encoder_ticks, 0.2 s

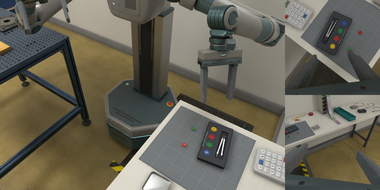R joints 59 20 -29 130 -117 91 29, 566 3 1109, 46 74 -49, 80 -58 -12, 128. L joints -31 71 50 130 -112 106 64, 388 597 935, 26 26 -93, 70 -72 0, 80. Torso joints 628. Camera 984 710 1475, -59 -42 -69, -58 82 0
2724,2273,1716,3528,716,3089,2377,128,1697,2858,2621,3528,775,3251,2781,80,628

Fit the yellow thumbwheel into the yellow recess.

done
